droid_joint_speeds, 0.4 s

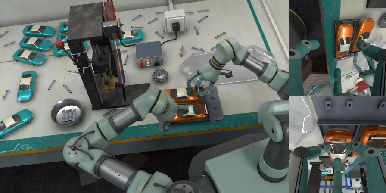R joints 58 22 -46 86 -144 107 58, 578 -56 65, 13 48 -87, -73 64 24, 36, tips 0 -26 146, 21 14 146, -23 13 147. L joints 76 42 -68 130 -139 105 66, 444 105 139, 30 -30 -91, 93 30 21, 87, tips 0 52 147, 45 -26 147, -44 -26 146. Torso joints 261. Base. Camera -247 322 1192, 61 -11 -79, -32 -94 -11

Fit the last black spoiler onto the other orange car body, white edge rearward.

[0.26, 0.22, -0.23, 0.24, 0.16, 0.17, -0.51, 0.68, 0.000, 0.000, -0.002, 0.003, -0.001, 0.000, 0.000, 0.000, 0.000, 0.00, 0.00, 0.00, 0.02, 0.00, 0.01, 0.01, 0.39, 0.000, 0.000, 0.000, 0.000, 0.000, 0.000, 0.000, 0.000, 0.000, 0.000, 0.000, 0.000, 0.000]
